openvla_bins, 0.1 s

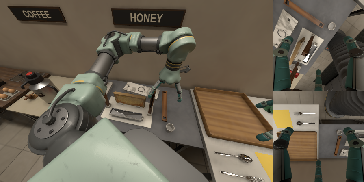R 435 112 273, 0 68 73, -75 -48 45, 142, tips 0 -82 147, 71 41 147, -71 41 147. L 148 4 478, 0 68 73, 75 48 -45, 142, tips 0 82 147, 71 -41 147, -71 -41 147. Base. Head 41 47. Camera 676, 0 -68 -73

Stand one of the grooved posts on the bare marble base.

128 128 128 128 128 128 255 128 128 128 128 128 128 128 128 128 124 125 130 128 121 120 252 128 124 128 124 130 128 132 130 128 128 128 128 128 128
